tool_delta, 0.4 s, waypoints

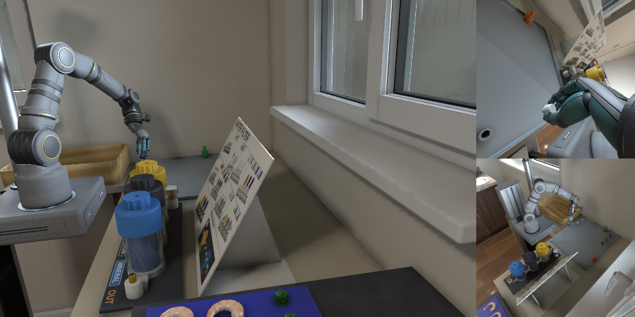R -363 344 1214, -16 98 -12, 64 1 -77, 13, tips 13 24 104, 18 50 106, 3 49 105. Base. Camera 449, -2 29 96, 100 5 0

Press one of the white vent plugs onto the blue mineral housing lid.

R440607457498499495487t502511497i499492497m500497499
